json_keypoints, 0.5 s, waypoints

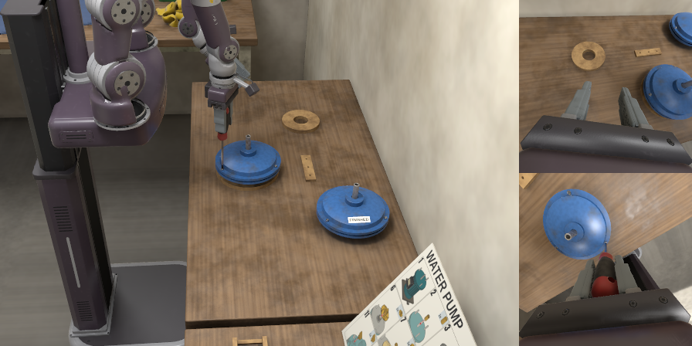R 301 -46 198, -1 0 -100, -41 -91 0, 33. L 368 250 170, 68 -24 -69, -34 -94 0, 48. Base. Camera 261 -1403 1080, 8 79 -61, 100 -9 2
{"right": {"points": [301.2, -45.8, 318.4, 311.4, -21.9, 198.3, 289.7, -70.0, 198.5]}, "left": {"points": [287.2, 278.9, 252.8, 356.9, 217.8, 169.4, 380.1, 281.4, 169.7]}, "base": [0.0, 0.0, 0.000]}

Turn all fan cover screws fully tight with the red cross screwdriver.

{"right": {"points": [299.7, -47.1, 316.9, 312.9, -31.5, 196.6, 283.9, -63.9, 197.1]}, "left": {"points": [287.2, 278.6, 253.0, 356.9, 217.5, 169.5, 380.1, 281.2, 169.8]}, "base": [0.1, 0.0, 0.000]}
